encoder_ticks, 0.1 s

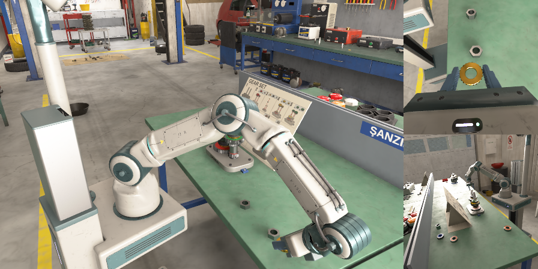R joints 57 54 -32 77 38 102 9, 258 -446 50, 18 68 -71, 97 -26 0, 50. Torso joints 468. Base. Camera -275 -767 644, 56 70 -43, 77 -63 -2
2691,2659,1683,2925,2481,3208,2151,50,468,0,0,2048

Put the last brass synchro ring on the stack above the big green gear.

2637,2581,1678,3003,2474,3200,2179,39,468,0,0,2048
